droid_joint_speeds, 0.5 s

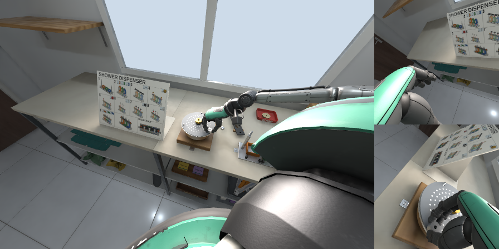R joints 55 102 -79 123 98 -30 -23, 353 -349 111, 0 0 -100, 81 58 0, 12, tips 16 33 124, 25 58 126, 7 62 126, -11 42 56, -22 42 51. L joints 89 66 -53 133 79 -100 60, 380 197 391, 0 0 -100, -100 0 0, 96, tips 15 12 123, 21 -106 124, 4 -106 125, -13 -107 122, -28 -104 102. Torso joints 358. Base. Head -32 45. Camera 81 -42 556, 58 -37 -72, -53 -85 2

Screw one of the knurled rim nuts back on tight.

[0.40, -0.02, -0.42, 0.39, -1.79, -0.51, 2.62, 1.00, 0.000, 0.000, 0.000, 0.000, 0.000, 0.000, 0.000, 0.000, 0.000, 0.000, 0.000, 0.000, 0.000, 0.000, 0.000, 0.00, 0.01, 0.01, 0.00, 0.01, 0.00, 0.00, 0.00, 0.000, 0.000, 0.000, 0.000, 0.000, 0.000, 0.000, 0.000, 0.000, 0.000, 0.000, 0.000, 0.000, 0.000, 0.000, -0.001, 0.000, 0.000, 0.000, 0.00, 0.00]
